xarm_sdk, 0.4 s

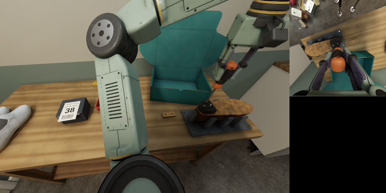R 503 -282 310, 3 -2 -100, 29 96 -2, 31. Base. Head -4 46. Camera 236 -6 498, 69 -5 -72, -7 -100 0
arm.set_servo_cartesian([503.2, -282.5, 310.2, -179.1, 1.9, 163.4])
arm.set_gripper_position(219)
base.move(0.0, 0.0, 0.0)
head.move(-3.9, 46.1)

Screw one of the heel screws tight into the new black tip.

arm.set_servo_cartesian([500.4, -285.1, 310.9, -178.2, 0.4, 217.1])
arm.set_gripper_position(153)
base.move(-0.1, 0.1, 0.0)
head.move(-4.0, 46.0)
